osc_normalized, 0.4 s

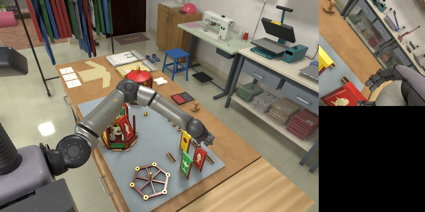R -17 -689 188, 0 0 -100, -1 -100 0, 27, tips 13 19 104, 19 59 105, 6 59 105, -8 34 55. Base. Camera -423 -147 931, 64 -44 -63, -53 -84 5

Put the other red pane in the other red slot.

[0.004, -0.006, -0.131, 0.001, -0.001, 0.013, 0.60, -0.001, 0.034, 0.000, 0.000, -0.038, -0.002, 0.000, -0.042, 0.000, 0.000, 0.000, 0.000, 0.000, 0.000, 0.000]
